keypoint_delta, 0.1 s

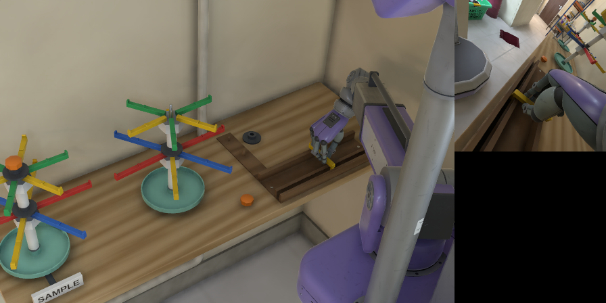R 319 1254 1400, 0 100 0, -81 0 -59, 7, tips 15 37 122, 24 59 122, 6 58 123, -8 29 70, -16 30 60. Base. Camera 1297, 2 66 75, 100 -3 0

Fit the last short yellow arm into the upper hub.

R499490500494500496505500504t503522490i498490497m499488495r500499496l500500499 B500500500
